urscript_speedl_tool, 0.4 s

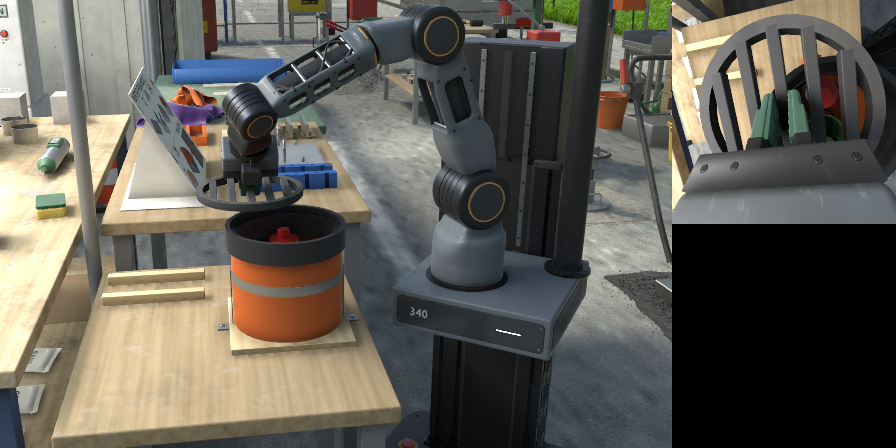R -157 406 1368, -9 81 57, 99 0 16, 13. Base. Camera 668, 0 33 94, 100 0 0

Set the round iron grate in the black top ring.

speedl(in_tool([-0.106, 0.120, -0.007, 0.00, 0.00, 0.00]), a=5)
rq_move(254)
set_base([0.000, 0.000, 0.000])
